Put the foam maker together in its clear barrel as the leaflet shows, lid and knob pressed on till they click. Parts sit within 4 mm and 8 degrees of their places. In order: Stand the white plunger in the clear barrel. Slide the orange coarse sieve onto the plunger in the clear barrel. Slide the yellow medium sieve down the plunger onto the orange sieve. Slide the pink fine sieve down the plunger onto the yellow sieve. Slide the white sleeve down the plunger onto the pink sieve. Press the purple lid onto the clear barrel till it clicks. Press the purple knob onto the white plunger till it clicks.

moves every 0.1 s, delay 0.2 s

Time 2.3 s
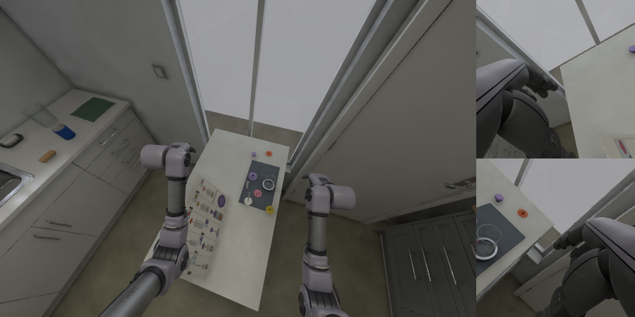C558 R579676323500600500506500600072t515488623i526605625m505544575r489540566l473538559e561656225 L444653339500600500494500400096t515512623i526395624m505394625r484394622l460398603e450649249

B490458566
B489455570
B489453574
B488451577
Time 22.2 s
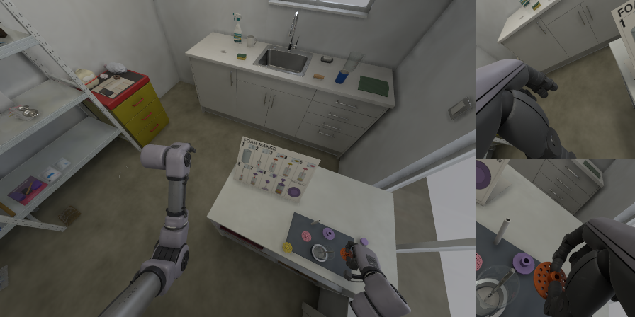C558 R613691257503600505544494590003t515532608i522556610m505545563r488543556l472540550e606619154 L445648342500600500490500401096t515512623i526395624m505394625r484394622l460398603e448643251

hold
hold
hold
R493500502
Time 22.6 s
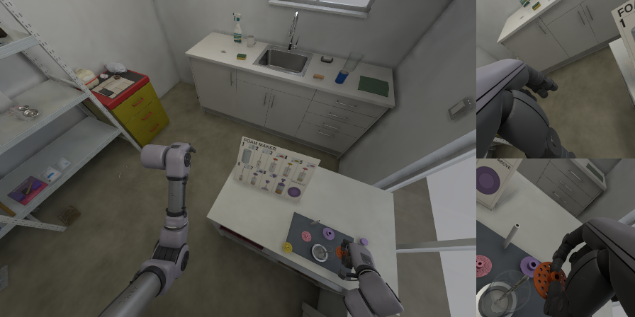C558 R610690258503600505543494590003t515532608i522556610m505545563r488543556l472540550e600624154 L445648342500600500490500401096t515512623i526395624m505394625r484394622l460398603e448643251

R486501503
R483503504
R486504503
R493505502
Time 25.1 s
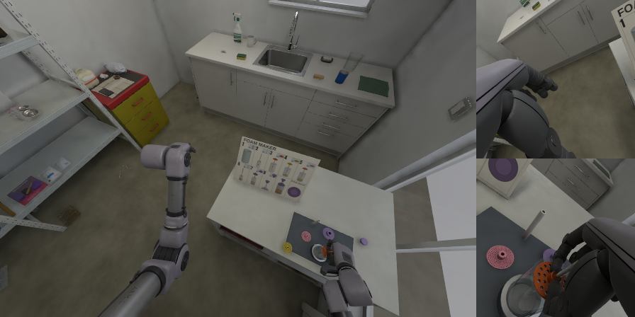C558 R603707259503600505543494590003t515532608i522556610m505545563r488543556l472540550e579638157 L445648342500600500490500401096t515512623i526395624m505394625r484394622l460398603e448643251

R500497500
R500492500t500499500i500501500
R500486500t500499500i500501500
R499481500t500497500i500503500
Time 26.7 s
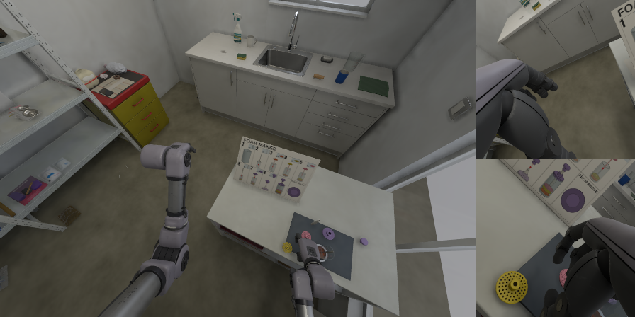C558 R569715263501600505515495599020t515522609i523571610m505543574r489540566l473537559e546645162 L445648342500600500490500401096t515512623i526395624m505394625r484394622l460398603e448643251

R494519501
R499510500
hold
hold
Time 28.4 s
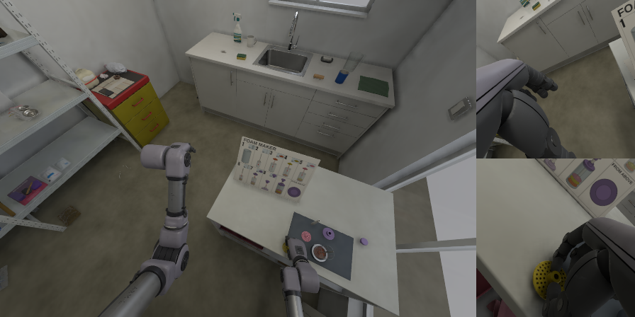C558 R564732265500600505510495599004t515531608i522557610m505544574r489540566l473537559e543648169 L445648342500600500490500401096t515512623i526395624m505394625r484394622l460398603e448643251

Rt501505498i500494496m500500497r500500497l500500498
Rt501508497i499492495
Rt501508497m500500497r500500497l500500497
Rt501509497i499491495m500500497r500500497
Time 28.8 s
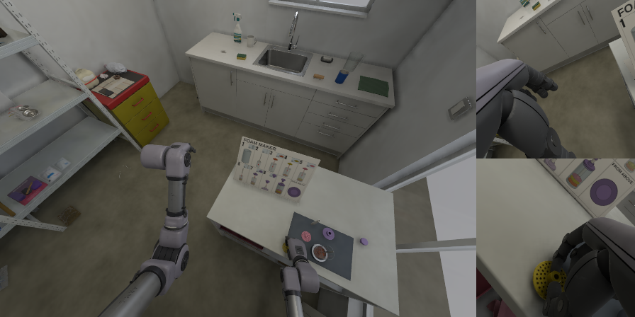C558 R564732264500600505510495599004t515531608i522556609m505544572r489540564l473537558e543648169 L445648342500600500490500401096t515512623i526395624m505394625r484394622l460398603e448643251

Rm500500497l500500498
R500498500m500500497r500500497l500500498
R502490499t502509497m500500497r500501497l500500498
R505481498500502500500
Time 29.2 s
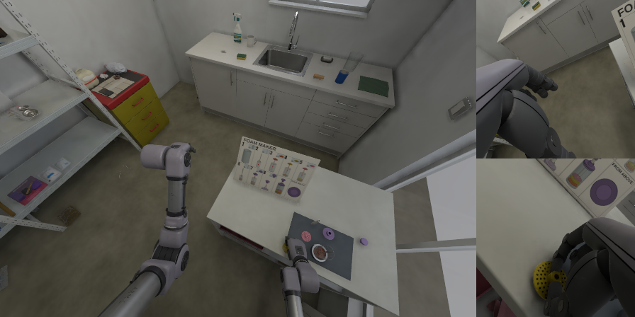C558 R564732264500600505510495599003t515531608i522555609m505544569r489540560l473537556e543648169 L445648342500600500490500401096t515512623i526395624m505394625r484394622l460398603e448643251

R512473494500507500500m500500497r500501498l500501498
R519467491500512500500
R521469490500515500500m500501497r500501498l500501498
R519473492500517500500
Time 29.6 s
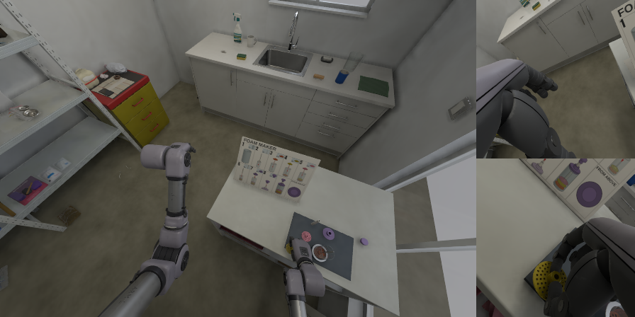C558 R568723263500600505517495598003t515532608i522556609m505544565r488541557l473538553e544646165 L445648342500600500490500401096t515512623i526395624m505394625r484394622l460398603e448643251

R518477492500518500500
R517479492500518500500r500501500l500501499
R517481493500517499500
R516481493500517499500
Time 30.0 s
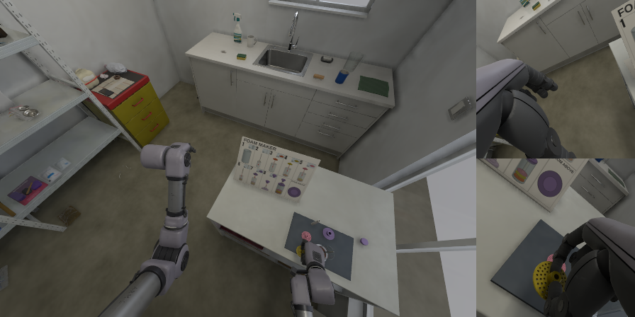C558 R577711259501600505541495591003t515532608i522556609m505545563r488542556l473539552e545644159 L445648342500600500490500401096t515512623i526395624m505394625r484394622l460398603e448643251

R516481493499517500500
R517481492499518500500
R519480492500517500500
R520479491500516500500
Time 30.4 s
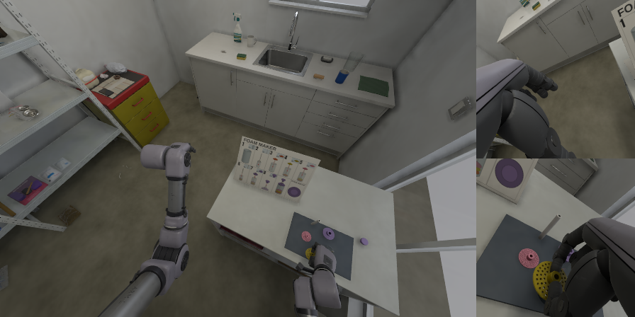C558 R584703256502600504563495577003t515532608i522556609m505545563r488543556l472539551e547642157 L445648342500600500490500401096t515512623i526395624m505394625r484394622l460398603e448643251

R524477489500515499500
R525477489500513499500
R521485490500508500500
R514494493
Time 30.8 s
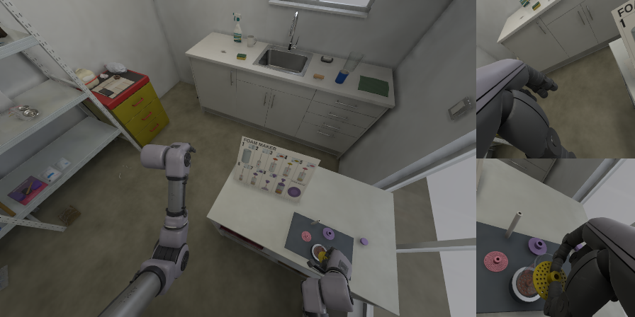C558 R593693252504600504579495561003t515532608i522556609m505545563r488543556l472539551e553642155 L445648342500600500490500401096t515512623i526395624m505394625r484394622l460398603e448643251

R507499497499501500500
hold
hold
hold
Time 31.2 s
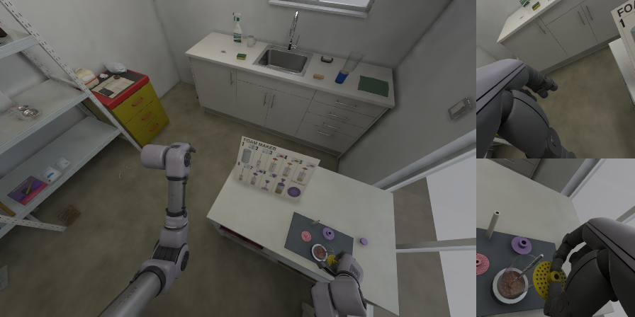C558 R599690249504600503583495556003t515532608i522556609m505545563r488543556l472539551e563639153 L445648342500600500490500401096t515512623i526395624m505394625r484394622l460398603e448643251

R504501508
R508502516
R511502521
R510502520
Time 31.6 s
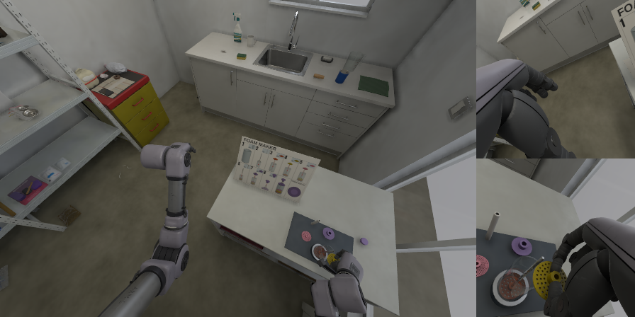C558 R600691252504600503582495556003t515532608i522556609m505545563r488543556l472539551e564640154 L445648342500600500490500401096t515512623i526395624m505394625r484394622l460398603e448643251

R506505514
R502507506
R500508501
R500507500
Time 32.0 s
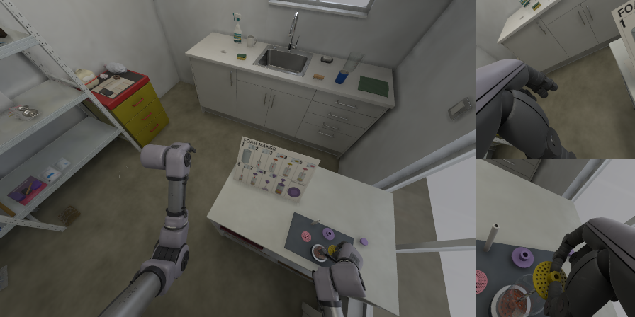C558 R603692258504600503582495556003t515532608i522556609m505545563r488543556l472539551e568644162 L445648342500600500490500401096t515512623i526395624m505394625r484394622l460398603e448643251

R500504500
hold
hold
hold
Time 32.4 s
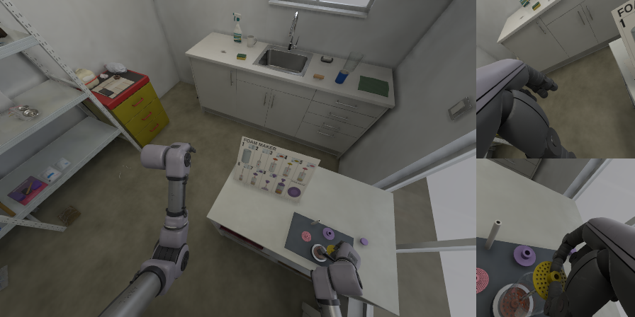C558 R603695259504600503582495556003t515532608i522556609m505545563r488543556l472539551e567644162 L445648342500600500490500401096t515512623i526395624m505394625r484394622l460398603e448643251

R500509500
R499519500
R499523500
R499521500
R500517500
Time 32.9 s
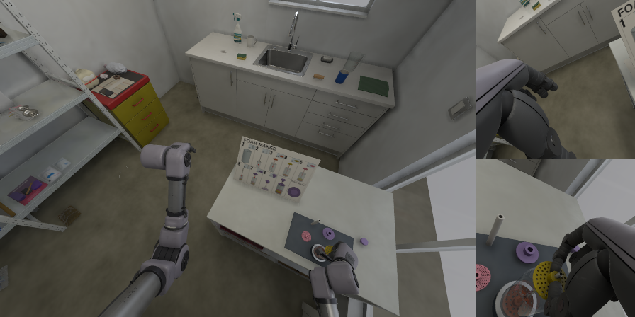C558 R603700259504600503582495556003t515532608i522556609m505545563r488543556l472539551e566645163 L445648342500600500490500401096t515512623i526395624m505394625r484394622l460398603e448643251

R500512500
R500507500
hold
hold
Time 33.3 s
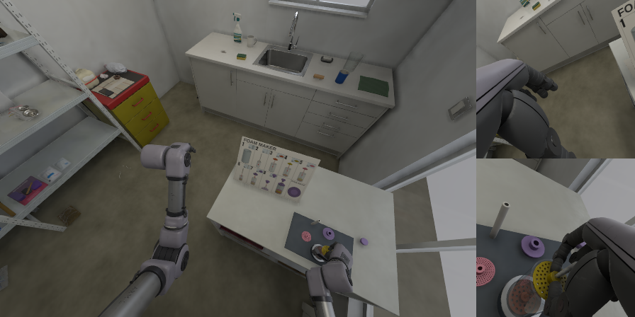C558 R603706259504600503582495556003t515532608i522556609m505545563r488543556l472539551e564645164 L445648342500600500490500401096t515512623i526395624m505394625r484394622l460398603e448643251

hold
R500499499t502504498i500495497
Rt500500499i500499500
R500498500t500499500i500501500
R500497500
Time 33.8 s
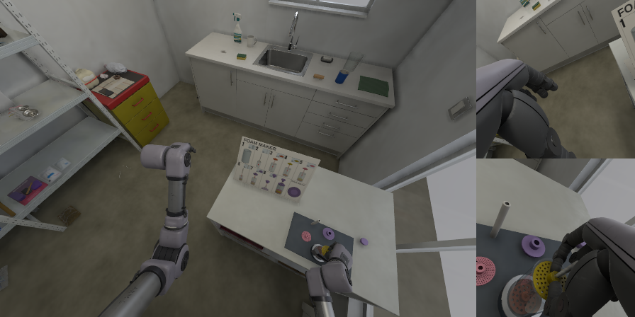C558 R603707258504600503582495556004t515531608i522556610m505545563r488543556l472539551e564645164 L445648342500600500490500401096t515512623i526395624m505394625r484394622l460398603e448643251

R500491500t500499500i500501499
R500484500i500501500
R499478503500502500500t500495500i500506500m500500501
R497478505500504500500t500492501i501511500m500499505r500498504l500499504
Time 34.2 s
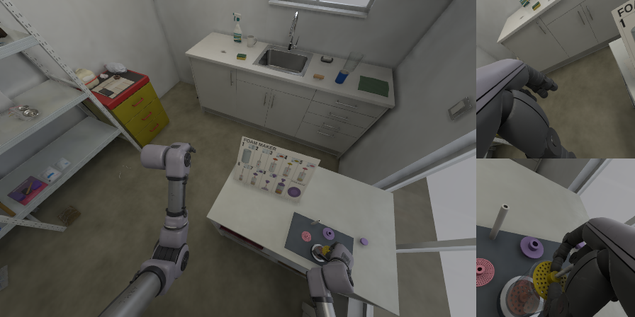C558 R603704258504600503582495556006t515530608i522557609m505545563r488543556l472539551e564645163 L445648342500600500490500401096t515512623i526395624m505394625r484394622l460398603e448643251

R493485510500509500500t501491501i501512500m500500506r500497506
R491495514499514501500t501495500m500500506r500497507l500499505
R490501515499516501500t501499500m500500506r500499506l500499505
R492502512499516501500t500502500m500499505
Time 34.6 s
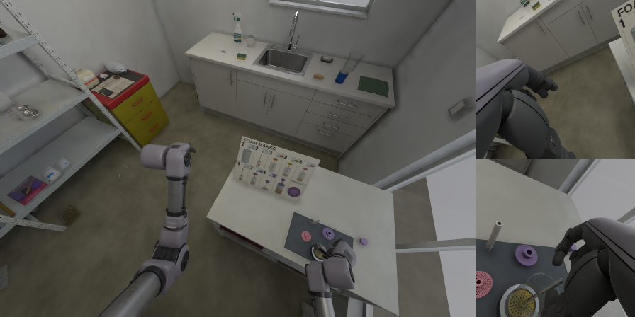C558 R601696261504600503588495548020t515521608i523569610m505544568r489540561l473538554e562647166 L445648342500600500490500401096t515512623i526395624m505394625r484394622l460398603e448643251

R494504509498517500500
R495504509498516500500r500500501l500500501
R494505509499516500500m500500501
R495505508499516500500
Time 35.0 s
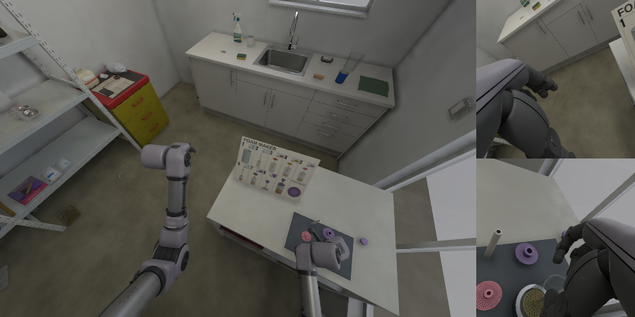C558 R597698266503600500597497525020t515522608i523571610m505543574r489540565l473538559e552651179 L445648342500600500490500401096t515512623i526395624m505394625r484394622l460398603e448643251

R496505507499516500500
R496506507498517501500
R495506506498517500500
R495506507499516500500
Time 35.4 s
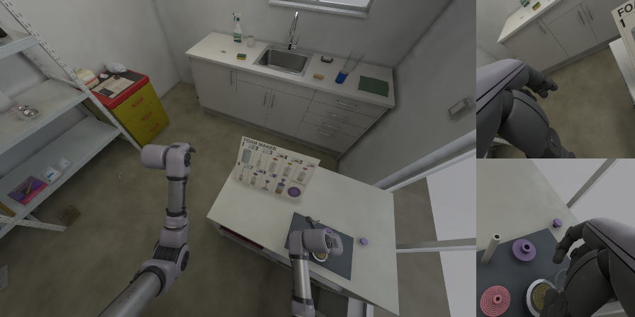C558 R595700269503600498600498501020t515522608i523571610m505543574r489540566l473538559e548653190 L445648342500600500490500401096t515512623i526395624m505394625r484394622l460398603e448643251

R496507506499516500500
R497507506498516500500
R497508507498516500500
R496509506499516500500
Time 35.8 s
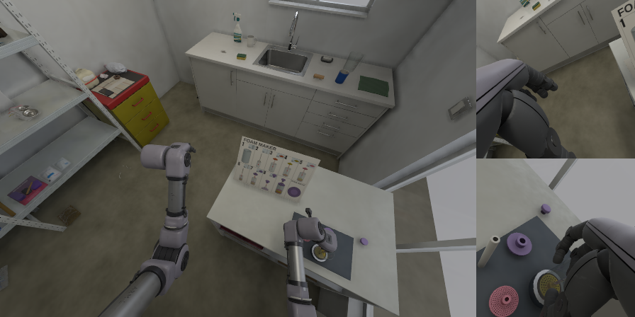C558 R593703272502600496597497476020t515522608i523571610m505543574r489540566l473538559e547653200 L445648342500600500490500401096t515512623i526395624m505394625r484394622l460398603e448643251

R496510506499516499500
R496512506498515499500
R497517506498514500500
R498524504499512500500
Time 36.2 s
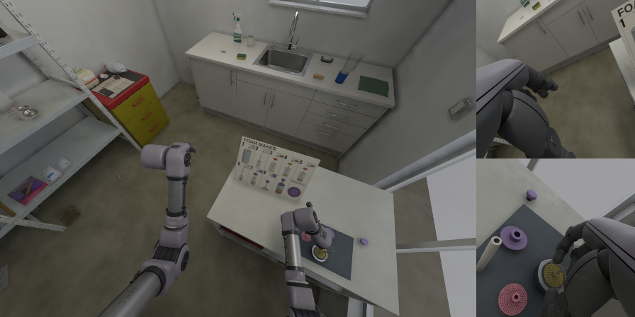C558 R591707275501600493589496454020t515522608i523571610m505543574r489540566l473538559e547653210 L445648342500600500490500401096t515512623i526395624m505394625r484394622l460398603e448643251

R499532502500507500500
R499537500
R500533500500500500500
R500523500
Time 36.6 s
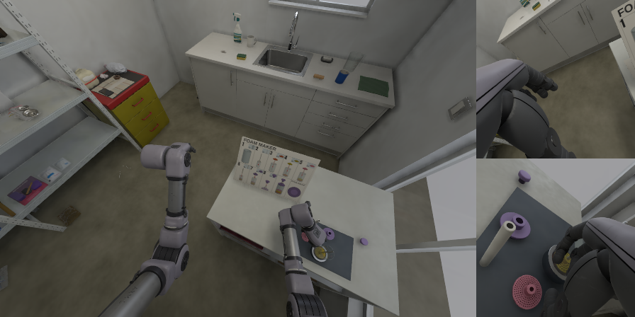C558 R591721276500600492581495442020t515522608i523571610m505543574r489540566l473538559e549651219 L445648342500600500490500401096t515512623i526395624m505394625r484394622l460398603e448643251

R500511500
hold
R500500500
hold
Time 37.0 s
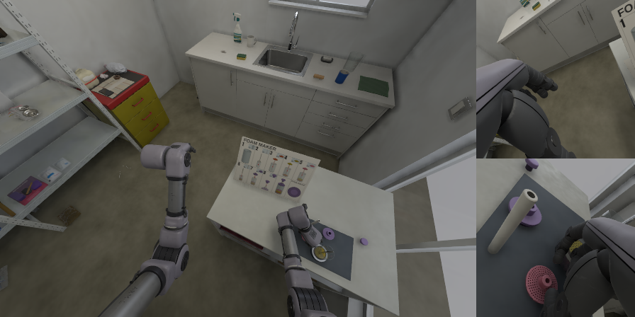C558 R591727276500600491581495442020t515522608i523571610m505543574r489540566l473538559e550651221 L445648342500600500490500401096t515512623i526395624m505394625r484394622l460398603e448643251

R500501500t500501500i500498500
R500506500t500504500i499495500
R501512499
R501512499i499495500
R500508500t500502500i499495500
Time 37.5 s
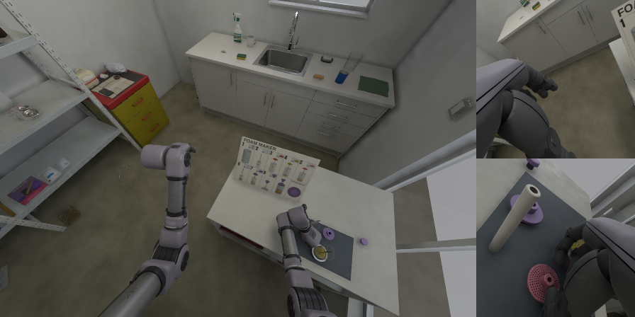C558 R591729276500600491581495442016t515524608i523567610m505543574r489540566l473538559e550651222 L445648342500600500490500401096t515512623i526395624m505394625r484394622l460398603e448643251

Ri499495500
R500501500t500502500i499495500
Rt500503500i499495500
Rt500504500i499495500
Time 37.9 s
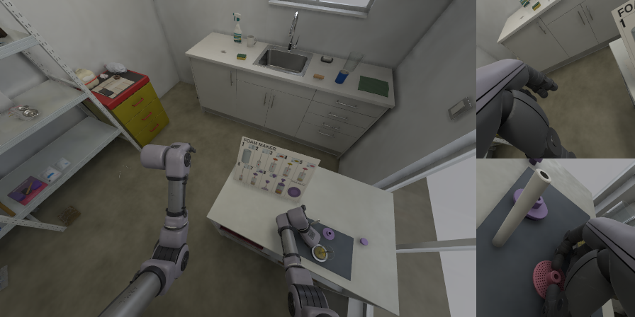C558 R591732276500600492581495442010t515527608i522561610m505543574r489540566l473538559e550650223 L445648342500600500490500401096t515512623i526395624m505394625r484394622l460398603e448643251

Rt500504500i499495500
Rt500501500i500499499
Rt501502499i500497498m500500499
Rt501505498i499494496m500500497r500500497l500500498
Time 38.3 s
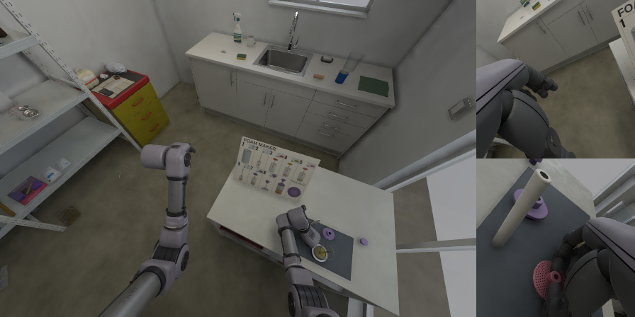C558 R591732276500600492581495442004t515530608i522557610m505543574r489540566l473538559e550650223 L445648342500600500490500401096t515512623i526395624m505394625r484394622l460398603e448643251

Rt501508497i499491495
Rm500500497r500500497l500500497
Rt501509497i499491496m500500497r500500497
Rm500500497l500500498
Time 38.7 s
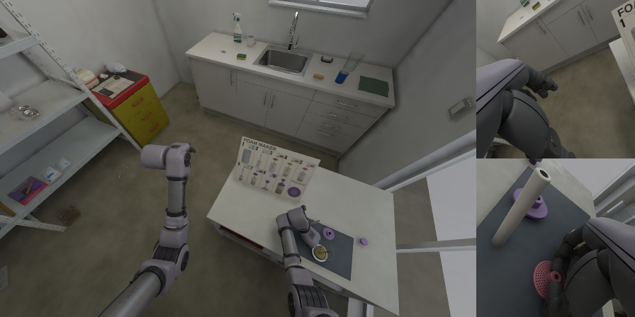C558 R591732276500600492581495442003t515531608i522555609m505543572r489540563l473538557e550650223 L445648342500600500490500401096t515512623i526395624m505394625r484394622l460398603e448643251

R500499500m500500497r500500497l500500498
R500491500i499491495m500500497r500501497l500500498
R500481500
R500469500m500500497r500501498l500501498
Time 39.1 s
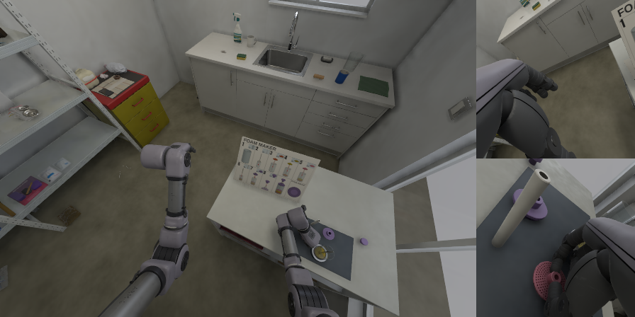C558 R591731276500600492581495442003t514531608i522555610m505543568r489540560l473538555e550650223 L445648342500600500490500401096t515512623i526395624m505394625r484394622l460398603e448643251

R500459500
R500453500t503510496m500501497r500501498l500501498
R500450499
R501452498499496500500
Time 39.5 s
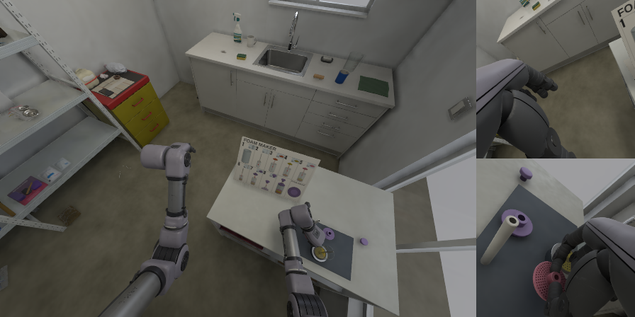C558 R591716276500600492581495442003t514531608i522555610m505544565r488541557l473539553e549652218 L445648342500600500490500401096t515512623i526395624m505394625r484394622l460398603e448643251

R503458495499491500500m500501499r500501499l500501499
R504467491500487500500
R506476489500484500500
R507484487500484500500
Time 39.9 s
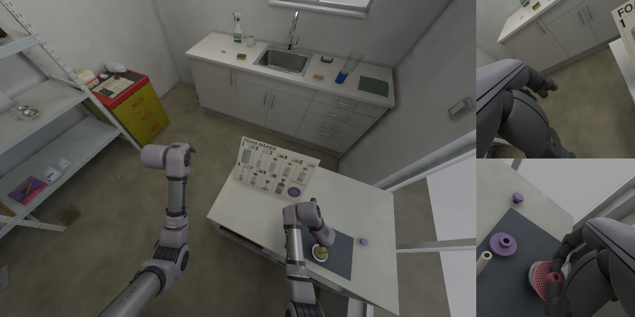C558 R592697274501600492586495450004t515531608i522555610m505545563r488542556l472539551e548652213 L445648342500600500490500401096t515512623i526395624m505394625r484394622l460398603e448643251

R509487485500484499500
R509492484500484499500
R509494483500484500500
R509497483500485500500
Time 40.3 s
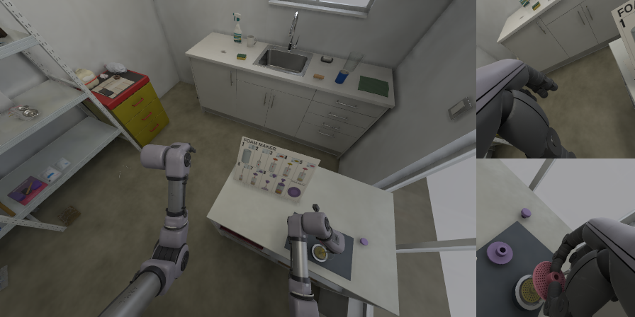C558 R595690268503600493596495472004t515531608i522555610m505545562r488543555l472540551e547653203 L445648342500600500490500401096t515512623i526395624m505394625r484394622l460398603e448643251

R511499482500485500500
R512501478500484500500
R513503476500486499500
R512504478500490499500
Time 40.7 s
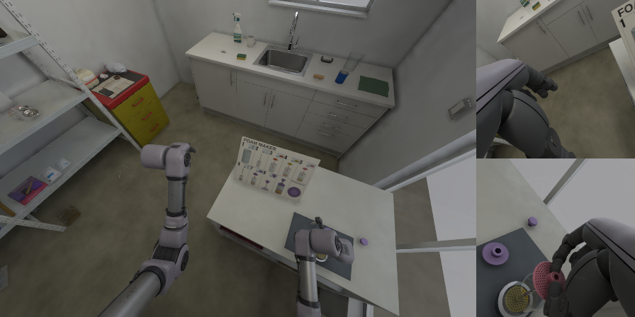C558 R599689261504600494600495495004t515531608i522555610m505545562r488543555l472540551e551653189 L445648342500600500490500401096t515512623i526395624m505394625r484394622l460398603e448643251

R509504483500495500500
R505502491
hold
R500500501500500500500
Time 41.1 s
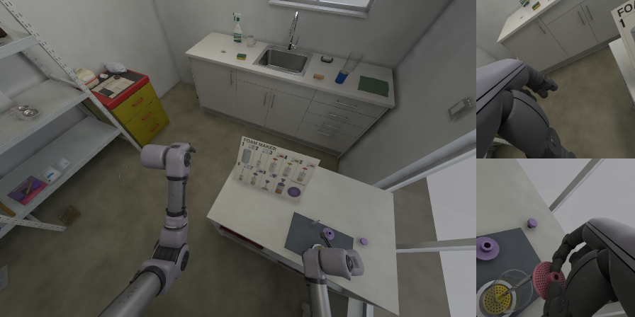C558 R604690252506600494600495507004t515531608i522555610m505545562r488543555l472540551e558650174 L445648342500600500490500401096t515512623i526395624m505394625r484394622l460398603e448643251

hold
R500500501
R499501507
R497502513
R496503514
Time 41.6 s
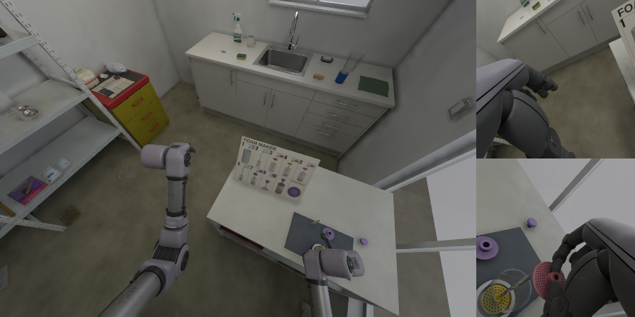C558 R604690252506600494600495507004t515531608i522555610m505545562r488543555l472540551e558650174 L445648342500600500490500401096t515512623i526395624m505394625r484394622l460398603e448643251

R497504511
R499505506
R500506502
R500507500
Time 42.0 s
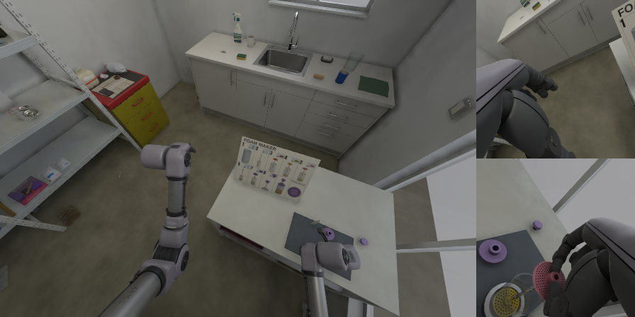C558 R603692257506600494600495507004t515531608i522555610m505545562r488543555l472540551e556651179 L445648342500600500490500401096t515512623i526395624m505394625r484394622l460398603e448643251

R500506499
R500503500
hold
hold
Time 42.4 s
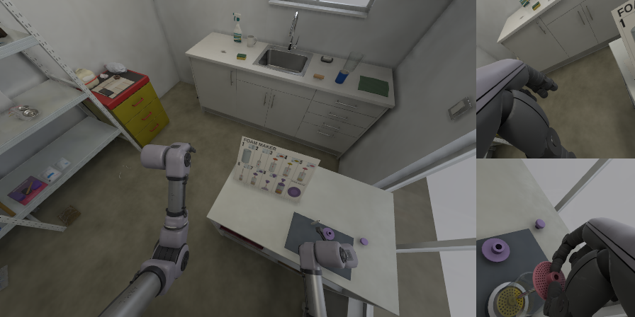C558 R603694258506600494600495507004t515531608i522555610m505545562r488543555l472540551e556651179 L445648342500600500490500401096t515512623i526395624m505394625r484394622l460398603e448643251

R499509500
R499519499
R499523499
R499521499
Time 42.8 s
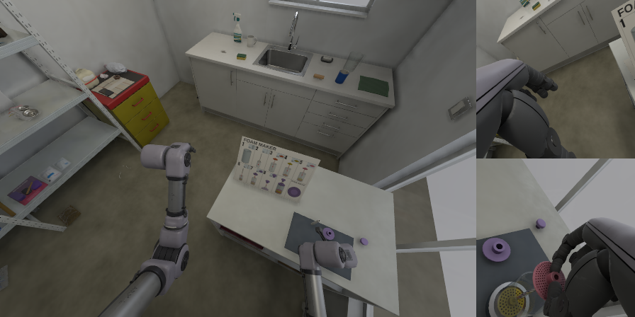C558 R603697258506600494600495507004t515531608i522555610m505545562r488543555l472540551e555651179 L445648342500600500490500401096t515512623i526395624m505394625r484394622l460398603e448643251

R499517500
R500512500
R500506500
R500502500
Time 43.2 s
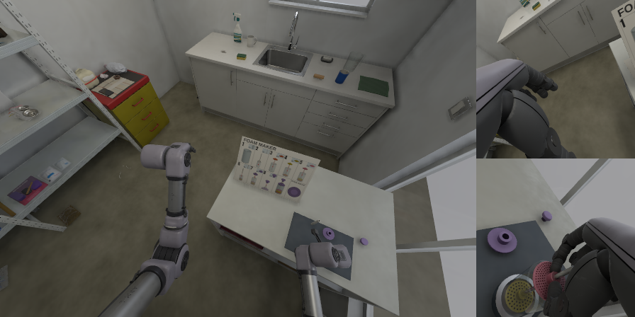C558 R602705258506600494600495507004t515531608i522555610m505545562r488543555l472540551e555651180 L445648342500600500490500401096t515512623i526395624m505394625r484394622l460398603e448643251

hold
hold
R500499500t502507498i500493496
R500498500t501502499i500497499
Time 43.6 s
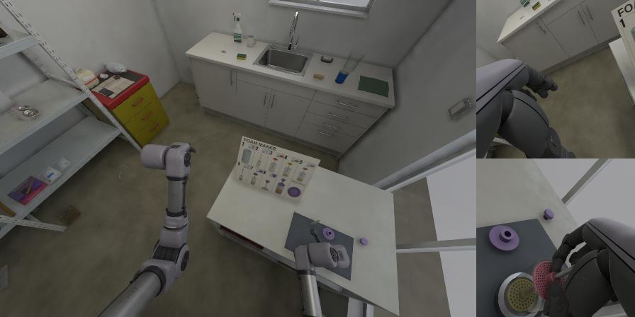C558 R602707258506600494600495507004t515531608i522555610m505545562r488543555l472540551e555651180 L445648342500600500490500401096t515512623i526395624m505394625r484394622l460398603e448643251

Rt500499500i500501500
R500497500
R500491500t500499500
R500485500i500501500
